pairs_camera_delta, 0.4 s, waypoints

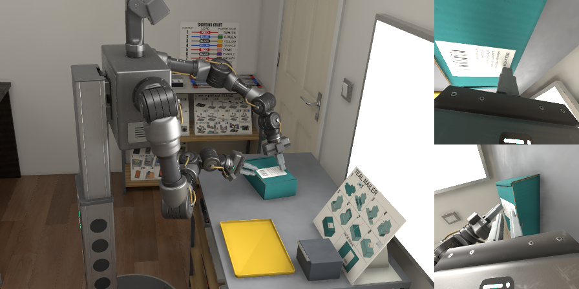R 147 107 1922, 85 24 47, -39 88 27, 14. L 277 96 2005, 29 93 21, 92 -33 21, 0. Base. Camera 1821, 5 -90 -43

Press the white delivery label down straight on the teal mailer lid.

R: position x=+18 y=+9 z=-74 rotation rx=-0.7 ry=-0.4 rz=+1.7 grip=+36 | L: position x=-36 y=+11 z=-9 rotation rx=+0.0 ry=+0.0 rz=-0.1 grip=+1
